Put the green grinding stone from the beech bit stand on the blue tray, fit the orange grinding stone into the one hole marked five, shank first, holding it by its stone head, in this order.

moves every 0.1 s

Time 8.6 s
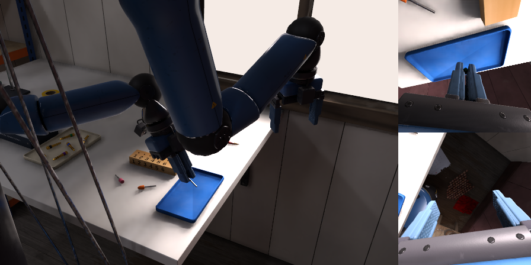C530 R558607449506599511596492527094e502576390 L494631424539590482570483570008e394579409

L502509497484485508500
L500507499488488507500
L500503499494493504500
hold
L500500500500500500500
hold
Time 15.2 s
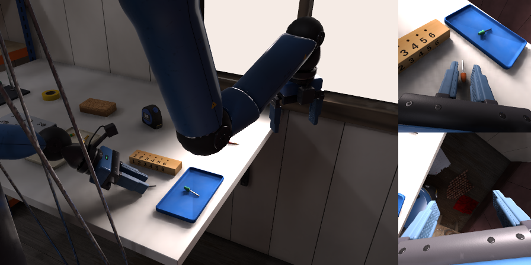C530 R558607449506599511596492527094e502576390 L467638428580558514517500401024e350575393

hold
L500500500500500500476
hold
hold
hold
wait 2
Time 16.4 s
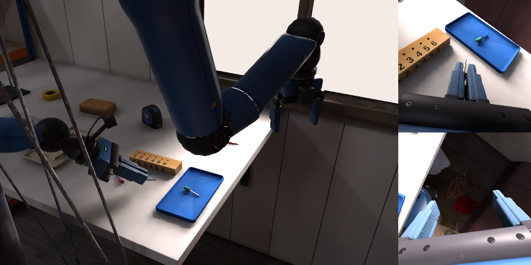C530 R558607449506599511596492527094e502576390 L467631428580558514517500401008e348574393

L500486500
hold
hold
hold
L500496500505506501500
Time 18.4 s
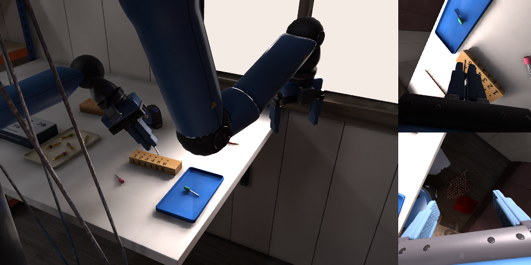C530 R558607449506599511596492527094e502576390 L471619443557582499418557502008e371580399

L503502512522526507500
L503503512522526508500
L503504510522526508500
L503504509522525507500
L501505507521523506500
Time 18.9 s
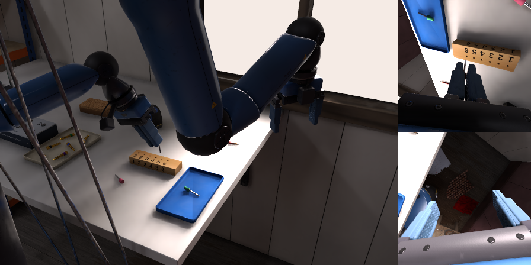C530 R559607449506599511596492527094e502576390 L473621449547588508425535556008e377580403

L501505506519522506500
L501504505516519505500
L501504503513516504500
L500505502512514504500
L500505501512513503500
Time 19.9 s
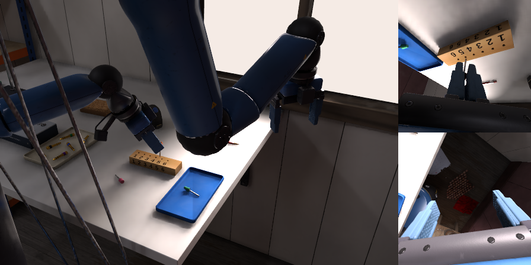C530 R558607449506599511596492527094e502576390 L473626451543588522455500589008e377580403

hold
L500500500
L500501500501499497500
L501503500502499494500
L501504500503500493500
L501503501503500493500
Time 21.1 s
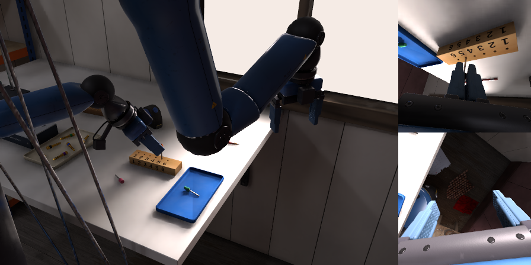C530 R559607449506599511596492527094e502576390 L474628451552581525455501589008e372580400

L500503500
L500503500
L500503500
L499505500
hold
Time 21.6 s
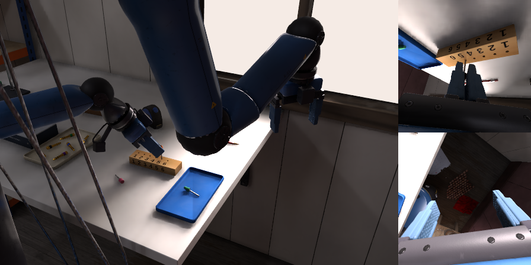C530 R558607449506599511596492527094e502576390 L474630451553581525456501590009e372580400

L500501500
hold
hold
L500502500
L500505500
L500506500
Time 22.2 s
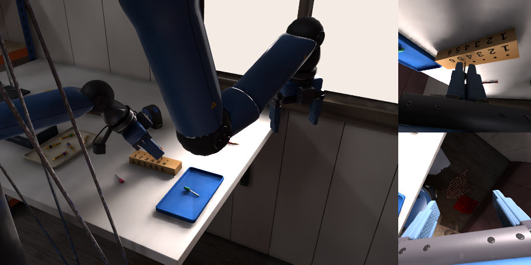C530 R558607449506599511596492527094e502576390 L474631451553581525456501590008e372580400

L500506500
hold
hold
hold
L500501500500500500517
hold
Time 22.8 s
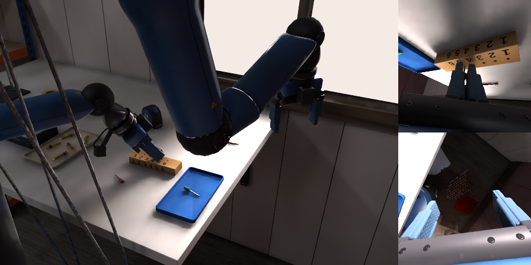C530 R558607449506599511596492527094e502576390 L474632451553581525456501590008e371580400

hold
hold
hold
hold
L498494499
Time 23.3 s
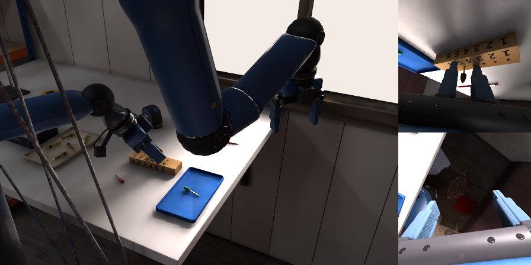C530 R558607449506599511596492527094e502576390 L474633451553581525456501590025e372580400

L494485497
L491477496500500500534
L490470495
L490464495
L490459495
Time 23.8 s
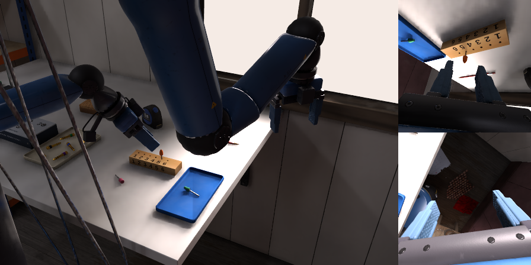C530 R558607449506599511596492527094e502576390 L469619449553581525456501590047e367579398

L492466496
L496484498
hold
hold
hold
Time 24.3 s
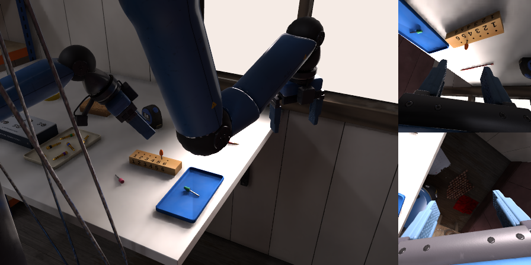C530 R558607449506599511596492527094e502576390 L467610448553581525456501590059e366579397

hold
hold
hold
hold
hold
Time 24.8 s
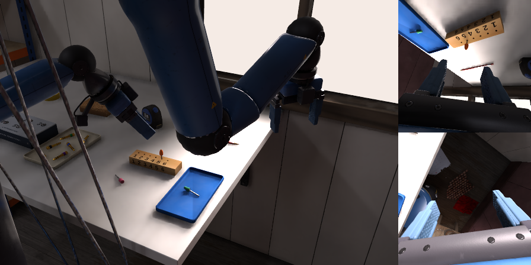C530 R558607449506599511596492527094e502576390 L467610448553581525456501590059e366579397

done
